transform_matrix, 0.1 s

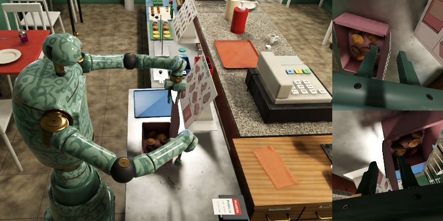R 559 -151 987, -7 57 -82, -99 4 11, 35. L 576 165 1011, -10 -24 -97, 99 -4 -9, 35. Base. Camera 384 -1093 2045, 9 75 -66, 99 -10 3
right matrix: -0.098 -0.993 -0.069 0.559 -0.820 0.042 0.571 -0.151 -0.564 0.113 -0.818 0.987; gripper: 0.035
left matrix: 0.017 0.995 -0.101 0.576 0.970 -0.041 -0.241 0.165 -0.244 -0.094 -0.965 1.011; gripper: 0.035
base: 0.000 0.000 0.000

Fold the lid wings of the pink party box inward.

right matrix: -0.098 -0.993 -0.065 0.559 -0.819 0.043 0.572 -0.147 -0.565 0.110 -0.818 0.982
left matrix: 0.018 0.995 -0.099 0.576 0.970 -0.042 -0.241 0.164 -0.244 -0.092 -0.965 1.004
